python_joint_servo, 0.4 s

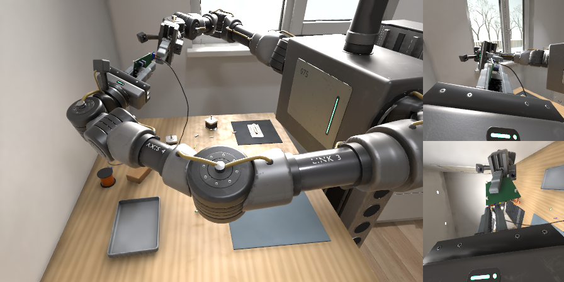R joints 112 70 -100 122 -7 23 -7, 496 -188 1174, 29 95 -11, 24 -19 -95, 9. L joints 83 -1 -74 51 -4 77 70, 534 -156 1165, -61 -74 27, -78 53 -33, 17. Torso joints 636. Base. Camera 531 492 1367, -20 -79 -57, -97 25 0
right.servo_j([1.946, 1.224, -1.742, 2.123, -0.126, 0.408, -0.115])
right.gripper.move(0.009)
left.servo_j([1.444, -0.026, -1.300, 0.899, -0.075, 1.346, 1.219])
left.gripper.move(0.017)
torso.move(0.636)
base.move(0.000, 0.000, 0.000)

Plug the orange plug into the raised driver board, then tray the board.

right.servo_j([1.945, 1.225, -1.742, 2.126, -0.125, 0.412, -0.116])
right.gripper.move(0.024)
left.servo_j([1.443, -0.024, -1.298, 0.900, -0.074, 1.340, 1.219])
left.gripper.move(0.000)
base.move(0.000, 0.000, 0.001)
